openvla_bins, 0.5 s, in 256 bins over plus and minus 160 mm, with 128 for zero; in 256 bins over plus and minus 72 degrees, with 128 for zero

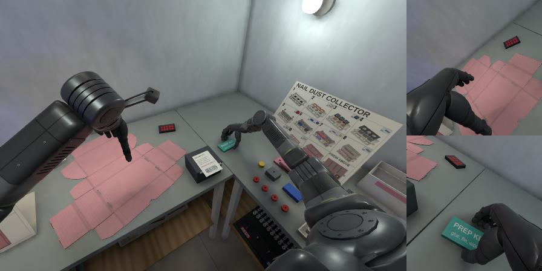R 131 35 871, -24 80 55, -62 -57 54, 61, tips 15 8 125, 21 85 126, 4 85 125, -13 85 122, -28 88 109. L -228 24 489, -2 75 66, 53 56 -63, 96, tips 15 12 123, 21 -106 124, 4 -106 125, -13 -107 122, -28 -104 102. Base. Head -32 39. Camera 1393, 2 -75 -66

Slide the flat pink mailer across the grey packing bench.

115 80 85 129 129 125 255 128 113 127 128 144 127 128 145 128 128 143 128 128 141 122 73 163 144 121 118 121 189 128 114 129 128 142 129 128 142 128 128 142 128 128 135 131 128 128 128 128 128
